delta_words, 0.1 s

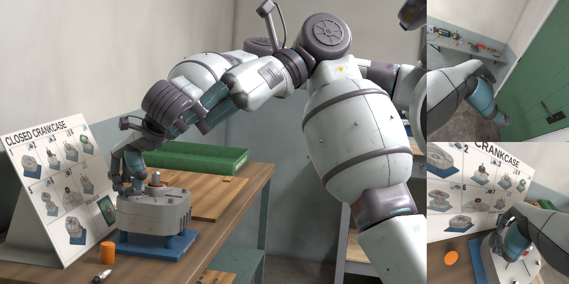R -170 398 1497, 0 100 -2, -57 1 82, 0, tips 25 45 132, 30 69 135, 9 54 87. L -33 148 998, -78 61 13, 14 -4 99, 68, tips 21 2 153, 21 -118 155, 9 -54 93. Base. Camera 1380, 1 17 99, 100 -7 0

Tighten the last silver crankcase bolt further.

R down 1 near 2 tipaway 1 cw 20t501513494i501485491m500500496 L left 1 down 1 tipaway 0 close 1t500499500i500500500m500500500 B500500500
